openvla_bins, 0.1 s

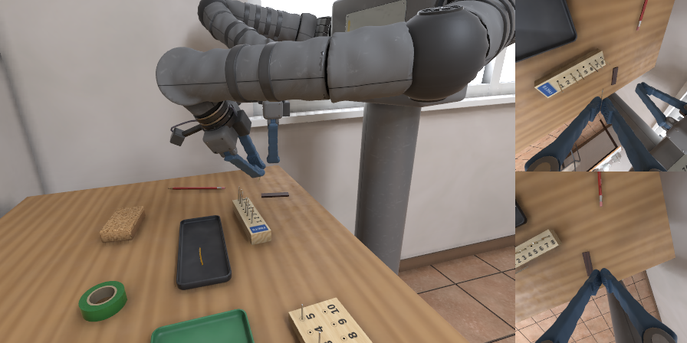R 43 -37 788, 4 92 38, -1 -38 92, 0. L -2 -5 625, 43 57 70, 11 -80 59, 1. Camera 1128, -5 -94 -33

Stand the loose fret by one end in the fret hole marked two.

128 128 128 128 128 128 0 122 134 123 106 120 108 0
